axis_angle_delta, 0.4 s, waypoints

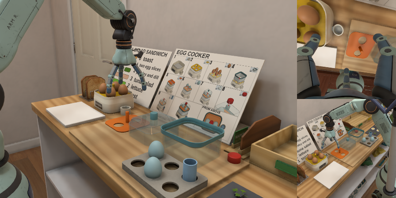R 493 148 137, 1 3 -100, -33 -94 -3, 142, tips 0 -78 147, 69 39 147, -69 40 147. Base. Camera -43 -716 395, 58 76 -30, 80 -60 0

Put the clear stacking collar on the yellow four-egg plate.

position: 0.2 -10.2 -0.6; rotation: -0.35 0.14 -0.93 2.0; gripper: 14.2; thumb: 0.0 -0.4 -0.1; index: 0.3 0.1 -0.1; middle: -0.2 0.1 -0.1
base: 0.0 0.0 0.0
